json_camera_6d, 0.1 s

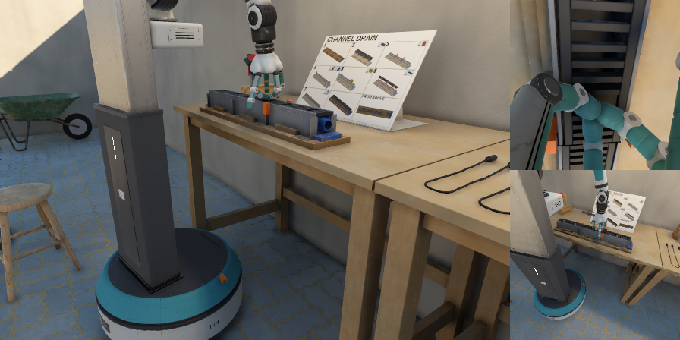R 46 -235 1119, 10 90 43, 95 5 -31, 0, tips 0 -6 133, 104 -34 137, 6 5 134, -6 5 133, -104 -34 137. Base. Camera 1100, -1 -94 -34
{"arm": {"position": [0.046, -0.235, 1.119], "rotation": [0.294, -0.438, 0.849, 0.951, 0.045, -0.306], "gripper": 0.000, "thumb": [0.000, -0.006, 0.133], "index": [0.104, -0.034, 0.137], "middle": [0.006, 0.005, 0.134], "ring": [-0.006, 0.005, 0.133], "little": [-0.104, -0.034, 0.137]}, "base": [0.000, 0.000, 0.000]}

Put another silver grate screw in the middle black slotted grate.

{"arm": {"position": [0.046, -0.235, 1.121], "rotation": [0.295, -0.438, 0.849, 0.951, 0.046, -0.306], "gripper": 0.001, "thumb": [0.000, -0.009, 0.131], "index": [0.105, -0.034, 0.136], "middle": [0.005, 0.007, 0.132], "ring": [-0.006, 0.007, 0.131], "little": [-0.104, -0.034, 0.136]}, "base": [0.000, 0.000, 0.000]}
